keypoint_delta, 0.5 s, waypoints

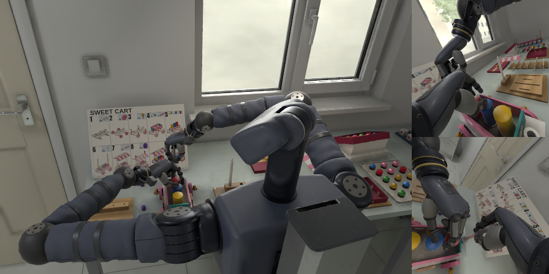R -105 696 949, -6 100 3, -94 -7 34, 1, tips 15 37 124, 25 52 125, 6 53 125, -10 43 56, -22 42 51. L -86 735 870, 55 81 21, -42 48 -77, 6, tips 16 -33 123, 15 -65 125, 7 -43 75, -10 -40 66, -22 -39 60. Base. Camera 868, 1 53 85, 100 -2 0

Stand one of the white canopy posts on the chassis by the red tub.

R498533500500500502509502499t500513495i497492497m500494497r500500500l501499501 L499504501495508488507494511t496515503i500500500m500500500r500500500l500500500 B500500500
